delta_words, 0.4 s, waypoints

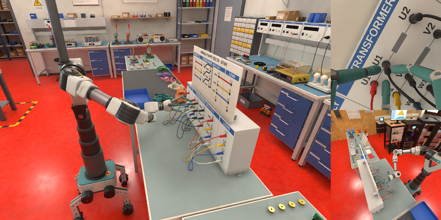R 174 593 1185, 98 3 22, -3 100 0, 21, tips 0 -16 200, 14 9 200, -15 9 200. Base. Camera 1619, -1 48 88, 100 1 0

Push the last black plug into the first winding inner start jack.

R down 2 close 18t500511500i492496500m509495500 B500500500
